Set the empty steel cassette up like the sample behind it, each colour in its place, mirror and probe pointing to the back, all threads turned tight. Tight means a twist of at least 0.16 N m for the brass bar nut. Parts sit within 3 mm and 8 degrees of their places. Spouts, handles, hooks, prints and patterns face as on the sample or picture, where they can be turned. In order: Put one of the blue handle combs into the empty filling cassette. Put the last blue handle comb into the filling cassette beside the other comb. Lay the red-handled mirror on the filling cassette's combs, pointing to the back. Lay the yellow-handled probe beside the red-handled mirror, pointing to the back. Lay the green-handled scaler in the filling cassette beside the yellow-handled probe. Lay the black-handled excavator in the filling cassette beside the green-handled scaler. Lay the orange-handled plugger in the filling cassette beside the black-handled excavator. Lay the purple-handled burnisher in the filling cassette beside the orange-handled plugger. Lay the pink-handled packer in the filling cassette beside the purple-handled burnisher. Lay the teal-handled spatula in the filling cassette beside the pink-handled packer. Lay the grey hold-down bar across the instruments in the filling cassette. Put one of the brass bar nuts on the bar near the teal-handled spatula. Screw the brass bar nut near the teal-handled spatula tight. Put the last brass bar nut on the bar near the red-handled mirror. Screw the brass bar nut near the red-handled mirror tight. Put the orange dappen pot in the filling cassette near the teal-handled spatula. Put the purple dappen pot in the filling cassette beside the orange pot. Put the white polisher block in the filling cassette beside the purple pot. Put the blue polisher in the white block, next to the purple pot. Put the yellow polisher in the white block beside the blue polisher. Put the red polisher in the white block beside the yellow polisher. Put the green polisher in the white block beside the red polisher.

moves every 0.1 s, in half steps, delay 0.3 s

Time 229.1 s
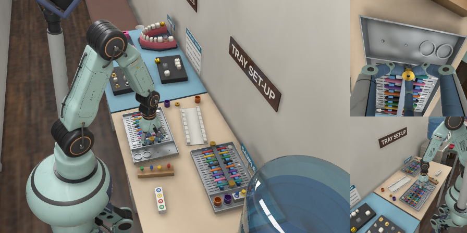C543 R466784521500600500404499527018t500482631i514508631m485509632e442641495

R501498498500604500500t500511493i484490487m517489486
R501498498500604500500t500510493i485491488m516490487
R501498498499604502500t500510494i486491489m515491488
R501498498499604502500t500509494m514491489
R501498498500604500500i486492490m514492490
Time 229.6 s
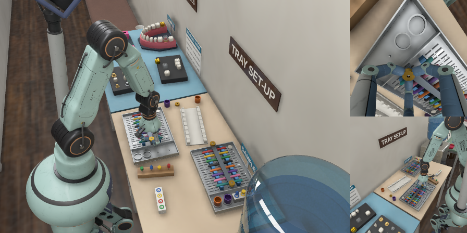C543 R466784521500600500469500595018t500483631i514508631m485508631e443641495

R498498499500604500500t500508495i486492490m513492490
R499498498499604502500
R501498498499604502500i487493490
R498498499500604500500m512492490
R498498499500604500500
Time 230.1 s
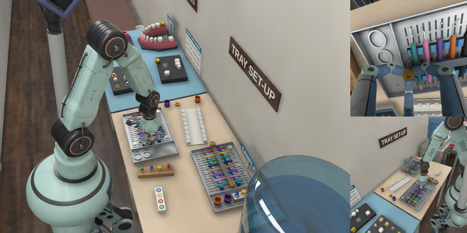C543 R466784521499600500561500579018t500483631i515508631m485509631e443641495

R500498500500604500500
R500498500500602500500
R498498499500604500500
R498498499500606500500
R500498500499604502500
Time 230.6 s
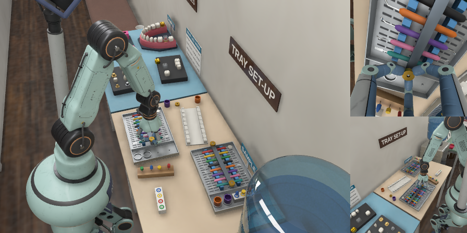C543 R466784521499600500600501493018t500482631i514508631m485508631e443642495

R500498500499604502500
R500498500498604499500
R500498500498604499500
R500498500500604500500
R500496500500604500500t500509494i487492490m514492489
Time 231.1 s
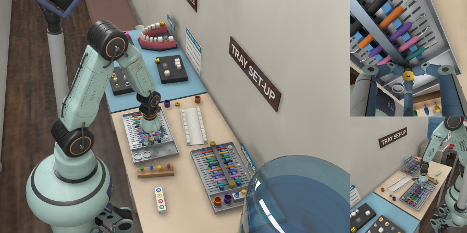C543 R466784521499600500550501413018t500482631i514508631m485508631e443642495

R500496500500600500500
R500498500500582500500
R500498500498558499500
R500496500498532499500
Rt500508495i488493492m512493491
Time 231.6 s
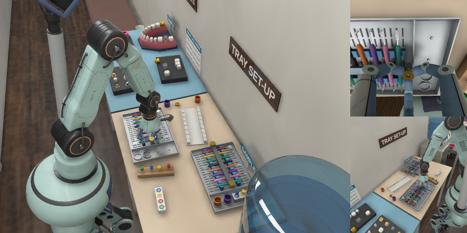C543 R466784521499600501462500408018t500482631i514508631m485508631e443641495

Rt500506496i491495494m509494493
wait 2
R502498501
R502498501500498500500t500503498i495497497m505497497
R502498501500496500500t500499500i500499500m501500500
R502498501500482500500t500498500i502501500m499501500
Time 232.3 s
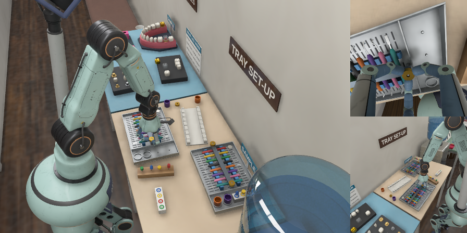C543 R466784521499600500449500414019t500482631i515508631m485508631e443641495

R502498501500464500500t500496500i504502500m497502500
R502500501500440500500t500495500i506503500m496502499
R500500500500416500500i505503500m496503499
R498500499499402502500t500498501m497502501
R498500499499396502500
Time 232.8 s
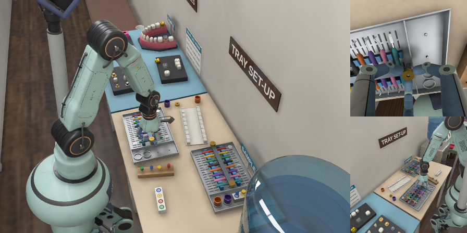C543 R467784521499600500467500405025t500478632i517509632m482510632e443641495

R500500500502394501500i500501501
R500500500502396501500
R500500500500396500500
R500500500500396500500
R500500500500396500500
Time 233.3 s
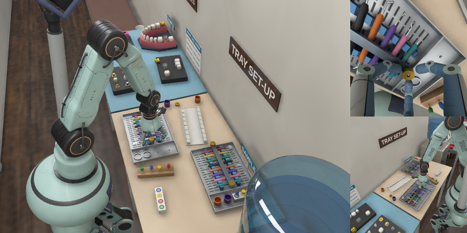C543 R466784521499600500557501418034t500475633i521512632m478513633e443641495

R500500500500396500500
R500500500500396500500
R500500500502394501500
R500500500502394501500
R500500500500396500500
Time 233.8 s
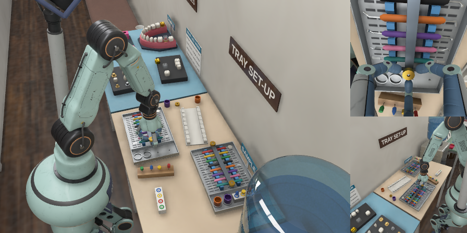C543 R466784521499600499600501501034t500475633i521513633m478513633e442641495

R500500500500396500500
R500500500500396500500
R500500500500396500500
R500500500500394500500
R500500500500394500500
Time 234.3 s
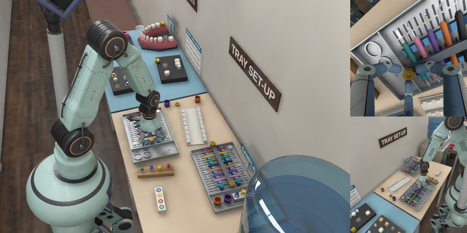C543 R466784521499600500555500584034t500475633i521513633m478513633e442641495

R500500500500396500500
R500500500500398500500
R500500500500396500500
R500500500502394501500
R500500500502396501500
